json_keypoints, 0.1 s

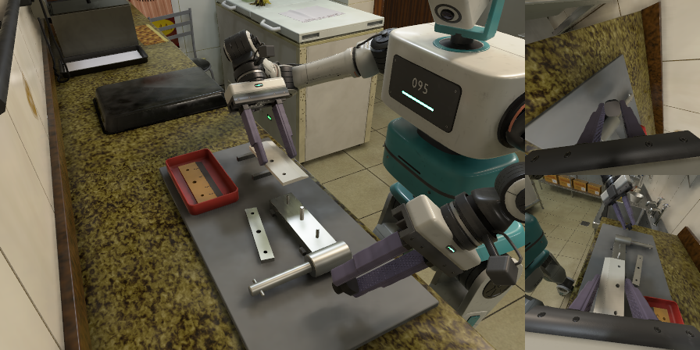R 438 -52 95, -3 74 -67, 99 12 9, 57. L 451 277 70, 67 -32 -67, 67 -12 73, 36. Base. Camera 683 609 543, -25 -78 -58, -94 33 -5
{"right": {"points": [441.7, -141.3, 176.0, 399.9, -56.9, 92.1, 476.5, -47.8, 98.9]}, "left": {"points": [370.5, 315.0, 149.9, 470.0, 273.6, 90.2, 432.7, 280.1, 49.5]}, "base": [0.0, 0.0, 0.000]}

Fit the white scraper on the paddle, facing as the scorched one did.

{"right": {"points": [437.5, -90.7, 177.0, 401.1, -5.2, 93.9, 467.8, 2.5, 100.0]}, "left": {"points": [370.5, 315.3, 149.9, 458.1, 275.9, 77.3, 444.5, 278.3, 62.4]}, "base": [-0.1, 0.0, 0.000]}
